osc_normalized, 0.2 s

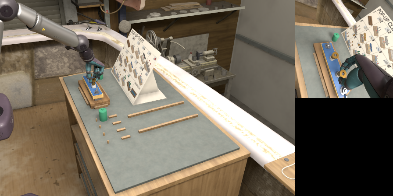R 557 146 120, -15 -10 -98, 80 57 -18, 19, tips 15 28 124, 24 62 125, 6 64 125, -10 40 58, -21 40 53. Base. Camera 266 -1140 792, 36 77 -52, 91 -42 0

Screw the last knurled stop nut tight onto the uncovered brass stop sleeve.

[0.001, -0.005, -0.001, -0.008, -0.008, -0.576, 0.91, 0.000, 0.000, 0.000, 0.000, 0.000, 0.000, 0.000, 0.000, 0.000, 0.000, 0.000, 0.000, -0.002, 0.008, -0.013, 0.000, 0.000, 0.000]
